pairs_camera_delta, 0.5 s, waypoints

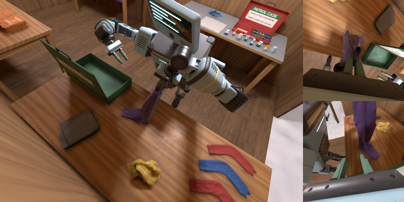R -183 -269 948, 60 76 25, -57 63 -53, 40. L 38 -71 716, -36 45 82, -85 -52 -9, 7. Base. Camera 941, 11 -58 -81

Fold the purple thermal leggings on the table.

R: position x=+1 y=+0 z=+0 rotation rx=+0.0 ry=-0.1 rz=+0.0 | L: position x=+64 y=+61 z=+35 rotation rx=-2.5 ry=+5.3 rz=-4.2 grip=-1 | base forward=+0 left=+0 turn_left=+0.0
